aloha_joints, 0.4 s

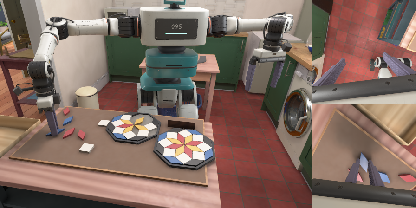R joints 101 78 -120 83 -85 71 -98, 419 -537 27, 0 0 -100, -98 -21 0, 28. L joints 116 81 -108 123 -82 94 -127, 350 360 166, 0 0 -100, 20 -98 0, 128. Torso joints 256. Base. Camera 1180 -199 545, -88 9 -48, 10 100 1
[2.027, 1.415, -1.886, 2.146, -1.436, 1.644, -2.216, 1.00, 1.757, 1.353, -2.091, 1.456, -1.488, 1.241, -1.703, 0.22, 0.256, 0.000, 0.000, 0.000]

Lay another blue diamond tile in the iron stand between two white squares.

[2.027, 1.415, -1.886, 2.146, -1.436, 1.644, -2.217, 1.00, 1.790, 1.366, -2.068, 1.489, -1.501, 1.294, -1.690, 0.18, 0.256, 0.000, 0.000, 0.000]
